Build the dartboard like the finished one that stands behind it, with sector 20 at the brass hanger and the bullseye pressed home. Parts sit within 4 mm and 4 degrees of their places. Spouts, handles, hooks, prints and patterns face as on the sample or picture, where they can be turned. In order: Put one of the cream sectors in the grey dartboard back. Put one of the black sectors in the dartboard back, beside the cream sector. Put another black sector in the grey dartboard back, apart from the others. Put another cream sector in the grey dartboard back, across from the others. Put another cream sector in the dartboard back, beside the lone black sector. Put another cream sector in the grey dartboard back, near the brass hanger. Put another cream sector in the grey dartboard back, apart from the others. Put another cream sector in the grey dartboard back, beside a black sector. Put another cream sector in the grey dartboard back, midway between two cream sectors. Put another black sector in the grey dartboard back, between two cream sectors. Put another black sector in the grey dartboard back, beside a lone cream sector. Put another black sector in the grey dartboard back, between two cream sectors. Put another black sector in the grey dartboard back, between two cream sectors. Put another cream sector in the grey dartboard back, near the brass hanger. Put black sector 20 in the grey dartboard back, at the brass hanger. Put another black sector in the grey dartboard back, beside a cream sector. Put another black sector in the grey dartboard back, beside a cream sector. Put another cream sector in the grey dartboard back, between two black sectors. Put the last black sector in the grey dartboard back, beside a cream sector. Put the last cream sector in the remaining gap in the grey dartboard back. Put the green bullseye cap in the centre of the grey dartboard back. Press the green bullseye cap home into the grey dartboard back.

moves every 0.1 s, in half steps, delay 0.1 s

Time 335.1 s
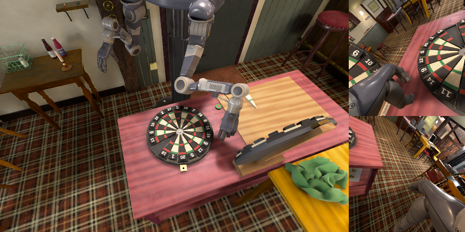C554 R399674475500600500449500414096t515488623i521606624m504606625r487607622l472604602e424686541 L564695364500600500535500594036t515479624i524428626m506428625r490459566l479461560e516670422

L584498599502478500500e537516506
L578500604502478500500e537514506
L573500606500476500500e539512508
L569500611500476500500e541512507
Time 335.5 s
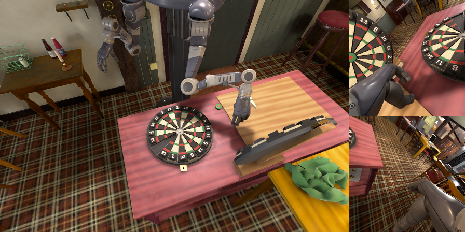C554 R399674475500600500449500414096t515488623i521606624m504606625r487607622l472604602e423686541 L582695386500600500518501598036t515479624i524428626m506428625r490459566l479461560e524674423

L566500613502476500500e547510507
L562498614502474500500e553508506
L557500612502474500500e555506508
L549500593500480500500e552522534
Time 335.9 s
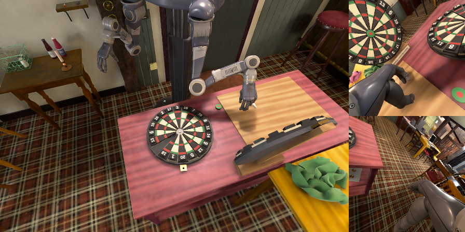C554 R399674475500600500449500414096t515488623i521606624m504606625r487607622l472604602e423686541 L597695411500600500498500600036t515479624i524428626m506428625r490459566l479461560e536676425

L537502572500484500500e542546582
L530504565502486500500e531548591
L528508565500486500500e526528567
L533516575500484500500e524512537
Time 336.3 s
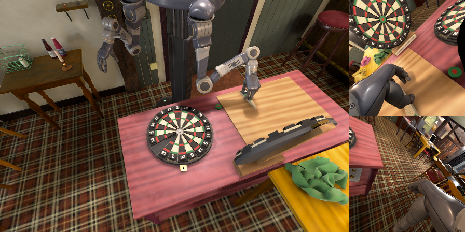C554 R399674475500600500449500414096t515488623i521606624m504606625r487607622l472604602e423686541 L605695426500600500487500599036t515479624i524428626m506428625r490459566l479461560e543683438

L536524580500482500500e526502519
L530528569500484500500
L524528552500488500500
L516524534500492500500
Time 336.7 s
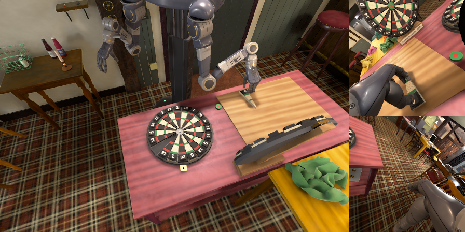C554 R399674475500600500449500414096t515488623i521606624m504606625r487607622l472604602e423686541 L613701443499600500473500596036t515479624i524428626m506428625r490459566l479461560e549684444

L509518521
L503508510
L500502504
hold
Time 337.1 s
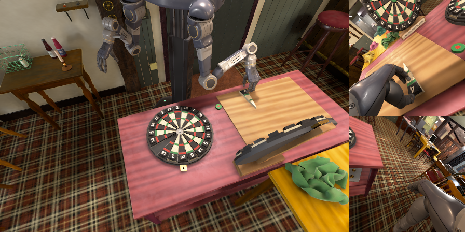C554 R399674475500600500449500414096t515488623i521606624m504606625r487607622l472604602e423686541 L614704447499600500471500596036t515479624i524428626m506428625r490459566l479461560e549685445

hold
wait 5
L498506502500498500500
L498514502
L498518502
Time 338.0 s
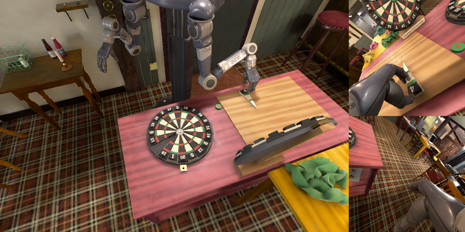C554 R399674475500600500449500414096t515488623i521606624m504606625r487607622l472604602e423686541 L614705447499600500470500595036t515479624i524428626m506428625r490459566l479461560e548685446

L500520502
L500518502
L500512500
L500506500500500498500
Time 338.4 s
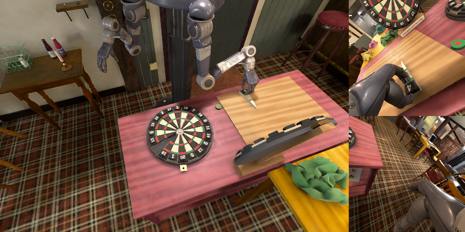C554 R399674475500600500449500414096t515488623i521606624m504606625r487607622l472604602e423686541 L614709447499600500470500595036t515479624i524428626m506428625r490459566l479461560e546686447

L500504502
hold
hold
hold
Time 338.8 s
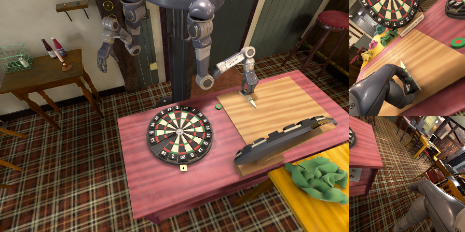C554 R399674475500600500449500414096t515488623i521606624m504606625r487607622l472604602e423686541 L614710447500600500470500595036t515479624i524428626m506428625r490459566l479461560e545686448

Lt500495500i500506500m500504500
hold
Lt500495500i500506500m500504500
Lt500496500i500506500m500504500
Lt500496500i500506500m500504500
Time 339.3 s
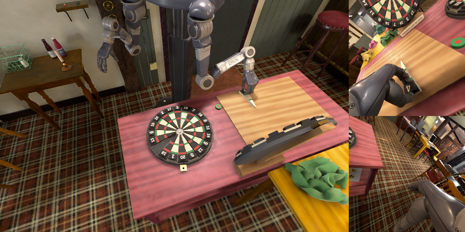C554 R399674475500600500449500414096t515488623i521606624m504606625r487607622l472604602e423686541 L614710447500600500470500595026t515474624i524434626m506432625r490459566l479461560e545686448

Lt500501500i500506500m500504500
Li500501499m500505500
Lm500505500
Lm500505500
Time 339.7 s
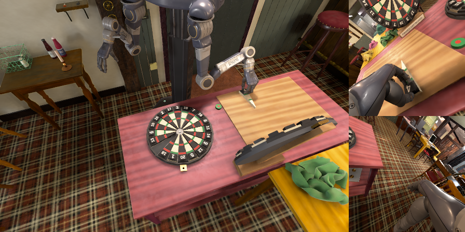C554 R399674475500600500449500414096t515488623i521606624m504606625r487607622l472604602e423686541 L614710447500600500470500595024t514476625i524437626m506436625r490459566l479461560e545686448

Lt501489498i499506499m500502499r500500499l500500499
Lt502480495i498511498m500505497r500500497l501500497
Lt503474492i498513496m500509495
L500496500r500500497l501499497
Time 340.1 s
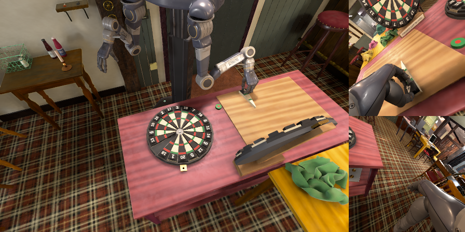C554 R399674475500600500449500414096t515488623i521606624m504606625r487607622l472604602e423686541 L614710447500600500470500595021t515474624i524438626m506438625r490459565l479461558e545686448

L500490500t502476493i498513496m499510496r500500497l501499497
L500482502r500500497
L500474502r500500497l500500498
L500466502r500500497l500500498
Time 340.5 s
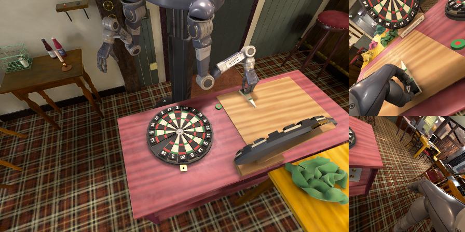C554 R399674475500600500449500414096t515488623i521606624m504606625r487607622l472604602e423686541 L614708447500600500470500595021t514474624i524438626m506438625r490459561l479460555e546686447

L500458502
L502456502r500499497l500499498e524496501
L502462502e513510539
L500472502e502514556
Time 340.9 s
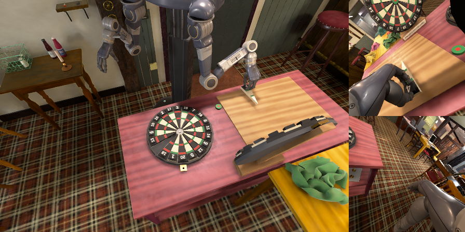C554 R399674475500600500449500414096t515488623i521606624m504606625r487607622l472604602e423686541 L614698447501600500470500595021t514474624i524438626m506438625r490459558l479460552e551685449

L498482502r499499499l500499499e499510546
L498488500e501506526
L500496500500500500500e501504512
L500498500i498514495r500499499
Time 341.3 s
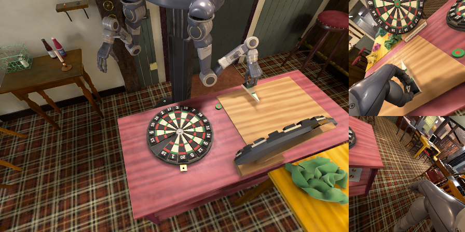C554 R399674475500600500449500414096t515488623i521606624m504606625r487607622l472604602e423686541 L614695447500600500470500595021t514474624i524438626m506438625r490458557l478459551e552687456

hold
hold
hold
B502499500
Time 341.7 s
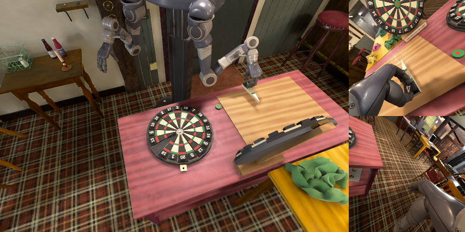C554 R399674475500600500449500414096t515488623i521606624m504606625r487607622l472604602e423686541 L614695447500600500470500595021t514474624i524439626m506438625r490457556l478459551e552687456

B506494500
B513488500
B520482500
L492496499 B527477500
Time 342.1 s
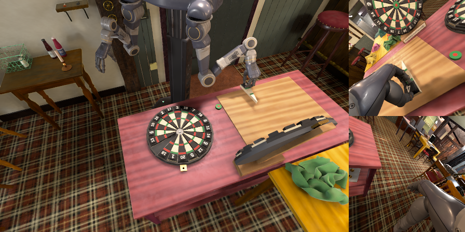C554 R393674474499600500449500414096t515488623i521606624m504606625r487607622l472604602e416686539 L608695445500600500470500595021t514474624i524439626m506438625r490457556l478459551e545687454

B533471500
B538467500
B542463500
B545460500
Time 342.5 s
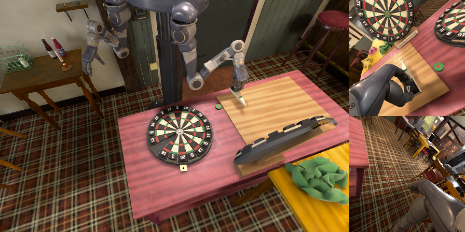C554 R371674466500600500449500414096t515488623i521606624m504606625r487607622l472604602e395686532 L587695438500600500470500595021t514474624i524439626m506438625r490457556l478459551e524687447

B548458500
B549457499
B550456499
B550456500
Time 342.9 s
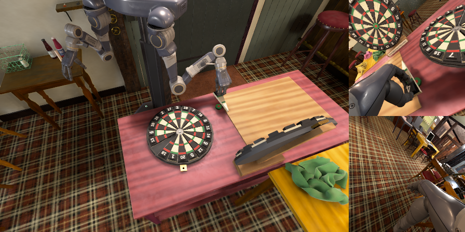C554 R347674459500600500449500414096t515488623i521606624m504606625r487607622l472604602e375686525 L562695430500600500470500596021t514474624i524439626m506438625r490457556l478459551e503687440

B549457500
B547459500
B544461500
B539465500
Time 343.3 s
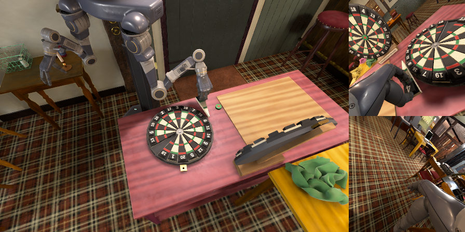C554 R316674448500600500449500414096t515488623i521606624m504606625r487607622l472604602e341686514 L531695420500600500470500595021t514474624i524439626m506438625r490457556l478459551e469687429

B534470500
B529474500
B524479500
B517485500
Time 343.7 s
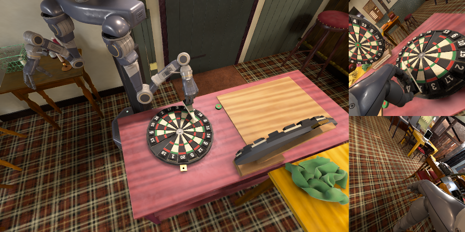C554 R299674443500600500449500414096t515488623i521606624m504606625r487607622l472604602e324686508 L514695415500600500470500595021t514474624i524439626m506438625r490457556l478459551e452687423

B510491500
hold
hold
hold
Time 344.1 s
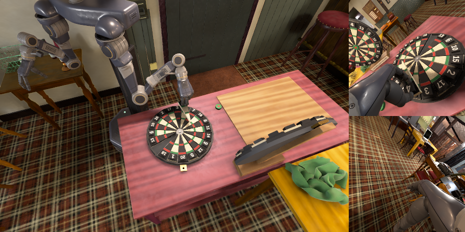C554 R296674442500600500449500414096t515488623i521606624m504606625r487607622l472604602e320686507 L511695414500600500470500595021t514474624i524439626m506438625r490457556l478459551e449687422

hold
hold
hold
hold
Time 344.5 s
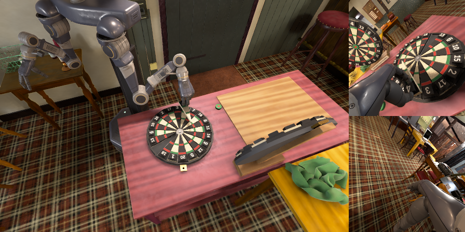C554 R296674442500600500449500414096t515488623i521606624m504606625r487607622l472604602e320686507 L511695413500600500470500595021t514474624i524439626m506438625r490457556l478459551e449687422

hold
Lt504477493i498515495
L502500496500498500500
L500500486500496500500
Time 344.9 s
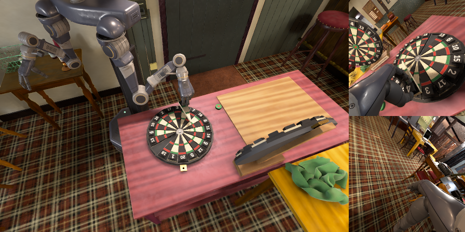C554 R296674442500600500449500414096t515488623i521606624m504606625r487607622l472604602e320686507 L511695413500600500470500595021t514474624i524439626m506438625r490457556l478459551e448687422

L499498472500494500500
L501498460500492500500
L503500443498488500500
L504500429498482500500
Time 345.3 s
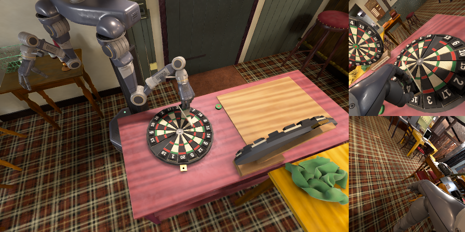C554 R296674442500600500449500414096t515488623i521606624m504606625r487607622l472604602e320686507 L512695404500600500463500593021t515474624i525439626m506438625r490457556l478459551e445688422

L502500415500478500500
L503498405500478500500
L503498401500476500500
L502498399500474498500
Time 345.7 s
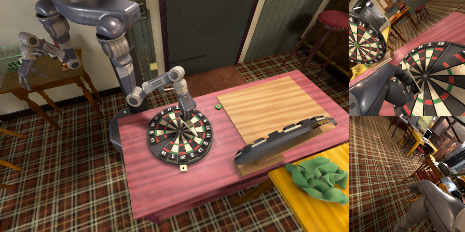C554 R296674442500600500449500414096t515488623i521606624m504606625r487607622l472604602e320686507 L512695386499600500450499587021t515474624i525439626m506438625r490457556l478459551e442688420

L502500399498474498500
L501498401498474500500
L499498402500472500500
L498498400500470498500
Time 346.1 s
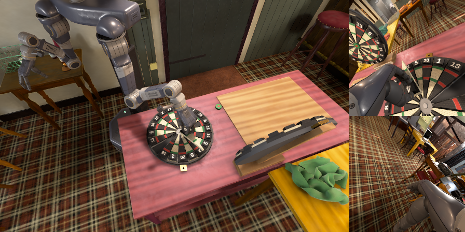C554 R296674442500600500449500414096t515488623i521606624m504606625r487607622l472604602e320686507 L512695360499600501431499573021t515474624i525439626m506438625r490457556l478459551e441686412

L494498400498468498500
L493498402498468500500
L489498409500466500500
L486498415500464498500i497515494
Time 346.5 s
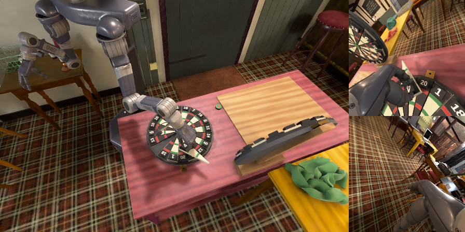C554 R296674442500600500449500414096t515488623i521606624m504606625r487607622l472604602e320686507 L510695338499600501415499553021t515474624i525439626m506438625r490457556l478459551e441681401

L481498426498464498500
L476498436498464500500
L474498449500464500500
L471498459500464500500
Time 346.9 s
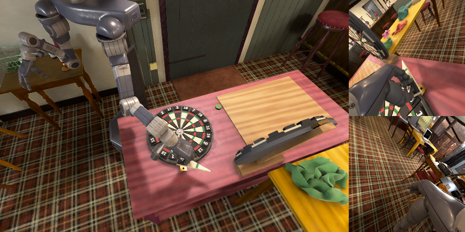C554 R296674442500600500449500414096t515488623i521606624m504606625r487607622l472604602e320686507 L505695323500600501404500528020t515474624i525439626m506438625r490457556l478459551e439674390

L467498472498464500500
L462498484498464500500
L457496497500464500500
L457496507500464500500
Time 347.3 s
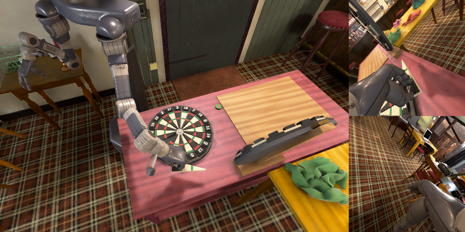C554 R296674442500600500449500414096t515488623i521606624m504606625r487607622l472604602e320686507 L497695318500600500400500500020t515474624i525439626m506438625r490457556l478459551e436670385

L454498517500464500500
L449500526500464500500
L446498535500464500500
L443498543500466502500
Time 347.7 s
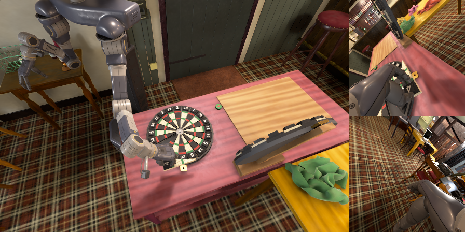C554 R296674442500600500449500414096t515488623i521606624m504606625r487607622l472604602e320686507 L487695322500600500403500476020t515474624i525439626m506438625r490457556l478459551e432670384

L441500549500466502500
L442504553500464502500
L446510553500468502500e455508515
L451514548500474504500e445504514
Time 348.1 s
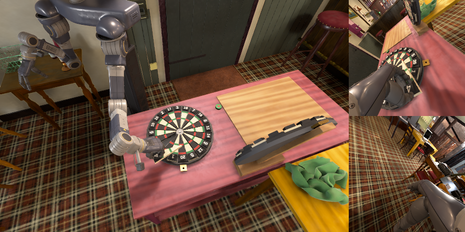C554 R296674442500600500449500414096t515488623i521606624m504606625r487607622l472604602e321686507 L473696334500600499414499449020t515474624i525439626m506438625r490457556l478459551e422673389

L460518539498478504500e453504513
L471518532498484504500e465502512
L482516522498490504500t504477493i496516493m500509496e477500509
L491512513498494504500e484500504
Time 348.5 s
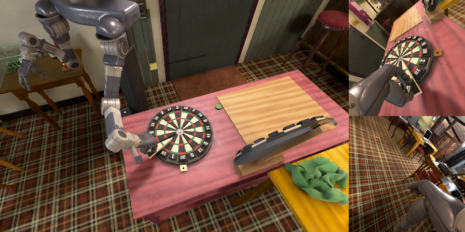C554 R296674442500600500449500414096t515488623i521606624m504606625r487607622l472604602e321686507 L466700341497600497422496438020t515474624i524439626m506438625r490457556l478459551e414674392

L497506506500496502500e488498499
L498502502e490494497
L498500502
hold
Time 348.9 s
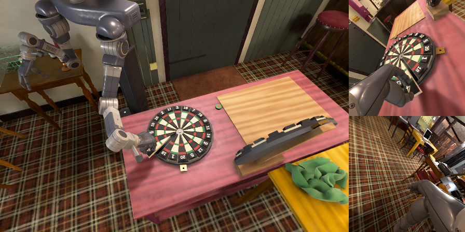C554 R296674442500600500449500414096t515488623i521606624m504606625r487607622l472604602e320686507 L465701342496600497423495436021t515474624i523439625m507438625r490457556l478459551e412673392

hold
hold
L504506504496500500500
L507512507494498501500e491504507
L507516507e487500506
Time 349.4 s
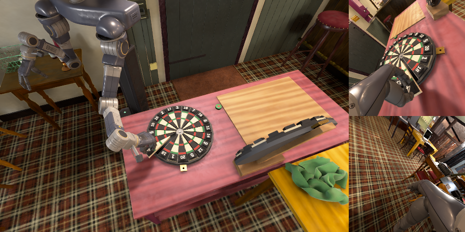C554 R296674442500600500449500414096t515488623i521606624m504606625r487607622l472604602e320686508 L465702342496600495423494436021t515474624i523439625m507438625r490457556l478459551e411674393

L505518507e491500505
L509518511
L516514514
L522506518
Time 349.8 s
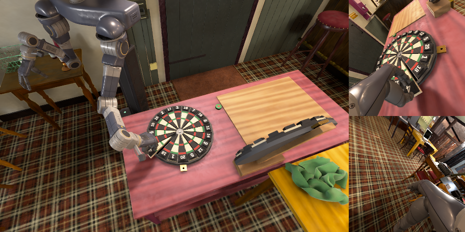C554 R296674442500600500449500414096t515488623i521606624m504606625r487607622l472604602e320686508 L467706344496600495423494436021t515474624i523439625m507438625r490457556l478459551e411675395

L525502521
L525502523
L523500522
L516500516500500498500
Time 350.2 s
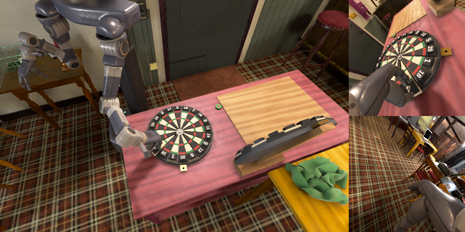C554 R296674442500600500449500414096t515488623i521606624m504606625r487607622l472604602e320686507 L472707348496600495424493436021t515474624i523439625m507438625r490457556l478459551e413677397

L511500511t502477493i499516494m499508497
L505502505502500498500
L500506502504500496500
L498508500505500495500
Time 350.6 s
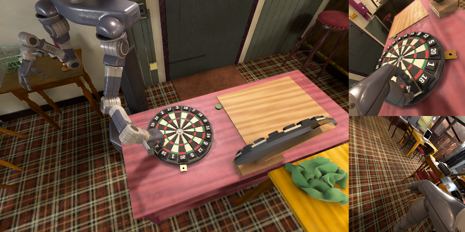C554 R296674442500600500449500414096t515488623i521606624m504606625r487607622l472604602e320686507 L474708350497600496424495436021t515474625i525439625m506438625r490457556l478459551e413677398

L498506498505500495500
L500506498
L500504500500502498500
L500502502500502498500
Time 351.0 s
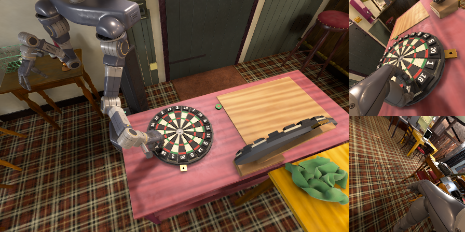C554 R296674442500600500449500414096t515488623i521606624m504606625r487607622l472604602e320686507 L474709349500600499424499436021t515474625i525440625m506439625r490457556l478459551e413677398

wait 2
L500500502t501482496i497511496m500505498
L500498502t500494499i499504499m500502499
Lt500501500i500499500m500499500
L500496502t500502500i501498500m500498500
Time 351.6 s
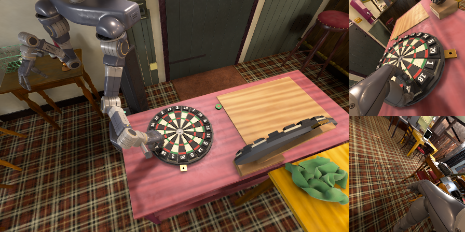C554 R296674442500600500449500414096t515488623i521606624m504606625r487607622l472604602e320686507 L474709350501600499423500436022t515476625i524439625m506438625r490457556l478459551e413678398

L500492502t500503500i501497500m500497500
L500486500t500504500i500496500m500496500
L502476502t500510499i499486500m500487500r500501502l500501502
L502468502t500507500i499486500m500487500r500502506l500502505e488486485
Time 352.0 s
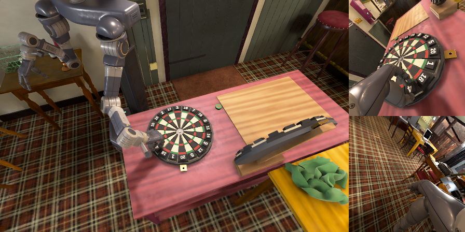C554 R296674442500600500449500414096t515488623i521606624m504606625r487607622l472604602e320686507 L474708349501600499423500436028t515478625i525436625m506435625r490457556l478459551e413677397

L504462504500502502500t500504500i499490500r500501505l500501504e481478478
L511460507502504502500r500501503e481478478
L522464514502510500500t500499500r500500502l500500502e488484483
L532470518500514500500r500500502e499494492
